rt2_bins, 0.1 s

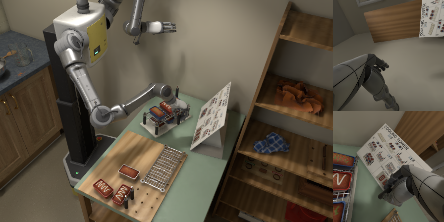R 661 -133 179, -1 0 -100, 92 40 -1, 10, tips 17 39 134, 25 65 135, 6 66 135, -11 60 132. L 456 230 515, 31 88 -37, -92 18 -35, 104, tips 9 10 133, 25 -112 135, 6 -113 135, -11 -113 131. Camera 836 -1297 1245, -16 74 -66, 96 27 7

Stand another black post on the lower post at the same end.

0 130 147 130 128 128 142 255 128 128 128 128 128 128 128 128 128 128 128 128 128 128 128 128 128 128 0 128 128 128 128 128 128 128 128 128 128 128 128
